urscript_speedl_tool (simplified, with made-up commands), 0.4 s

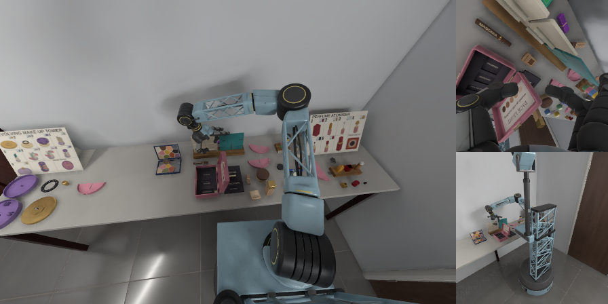R -101 705 621, 34 94 11, 69 -32 65, 48, tips 0 -37 158, 30 124 157, 0 35 160, -30 124 157. Base. Camera 1706, 0 78 63, 100 0 0

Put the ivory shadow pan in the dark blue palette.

speedl(in_tool([-0.088, 0.141, 0.101, 0.25, -0.36, 1.31]), a=5)
rq_move(174)
set_thumb([0.000, 0.000, 0.000])
set_index([0.000, 0.000, 0.000])
set_middle([0.000, 0.000, 0.000])
set_ring([0.000, 0.000, 0.000])
set_base([0.000, 0.000, 0.000])
